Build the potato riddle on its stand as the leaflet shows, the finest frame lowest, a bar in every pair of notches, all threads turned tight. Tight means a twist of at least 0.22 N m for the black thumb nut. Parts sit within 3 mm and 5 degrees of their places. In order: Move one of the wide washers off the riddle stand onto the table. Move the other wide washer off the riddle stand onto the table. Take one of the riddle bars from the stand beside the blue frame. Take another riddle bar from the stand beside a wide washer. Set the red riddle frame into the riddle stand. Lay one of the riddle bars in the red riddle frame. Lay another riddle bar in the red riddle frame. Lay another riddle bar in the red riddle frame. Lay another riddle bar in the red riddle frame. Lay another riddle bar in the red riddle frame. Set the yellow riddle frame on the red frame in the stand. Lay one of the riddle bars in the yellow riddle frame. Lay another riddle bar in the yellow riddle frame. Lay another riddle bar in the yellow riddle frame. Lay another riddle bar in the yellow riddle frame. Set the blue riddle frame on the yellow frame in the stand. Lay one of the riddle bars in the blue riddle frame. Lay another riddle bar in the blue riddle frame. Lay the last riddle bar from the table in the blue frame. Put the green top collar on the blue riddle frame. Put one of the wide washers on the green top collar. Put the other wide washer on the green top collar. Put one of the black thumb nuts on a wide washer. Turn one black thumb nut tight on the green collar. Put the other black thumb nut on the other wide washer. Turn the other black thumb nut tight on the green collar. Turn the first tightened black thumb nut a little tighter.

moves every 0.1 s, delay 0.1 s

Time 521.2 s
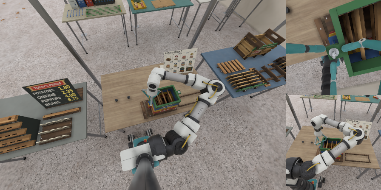C564 R515697334500600500584500446041t500474667i524514668m476514668e602625318

R465504507500484499500e470493519
R452520511500479499500e458498527
R445531512500475500500
R443535512500472500500
R443536511500470501500
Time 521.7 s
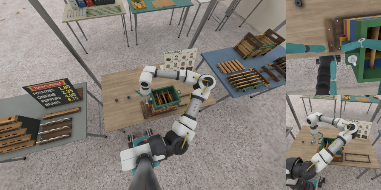C564 R498702338501600499596499471040t500474667i523513668m477514668e583624330

R442536511501468501500
R442536512501466501500
R442536512501465501500e445522518
R443535512501464501500e447522514
R443535512501464501500e445525511
